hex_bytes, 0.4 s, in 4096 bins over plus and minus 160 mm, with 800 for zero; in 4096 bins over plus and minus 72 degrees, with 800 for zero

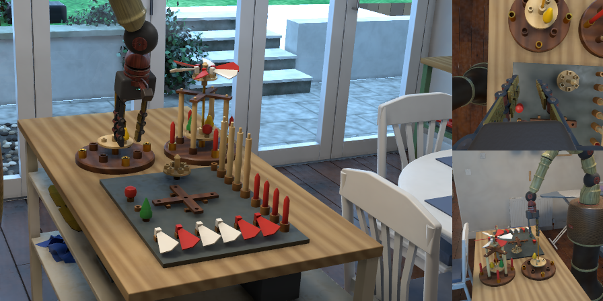R -220 606 1791, -13 97 23, 87 0 50, 39. Base. Camera 1561, 2 33 94, 100 -5 0

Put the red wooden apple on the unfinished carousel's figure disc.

3E36B98AC7E8809869B44800800800
